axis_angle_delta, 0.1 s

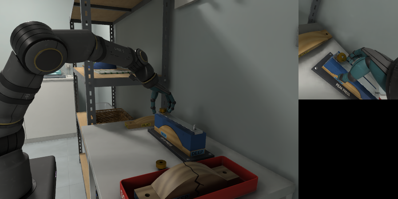R 563 79 925, 0 0 -100, 100 0 0, 48, tips 13 9 104, 18 71 105, 3 69 105. Base. Camera 229 -571 1118, 39 90 -20, 92 -40 1

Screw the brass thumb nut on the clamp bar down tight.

position: 1.8 1.7 -0.1; rotation: -0.32 0.85 -0.42 0.2; gripper: 4.7; thumb: -0.1 0.0 0.0; index: 0.0 -0.3 0.0; middle: 0.0 0.0 0.0
base: 0.0 0.0 0.0
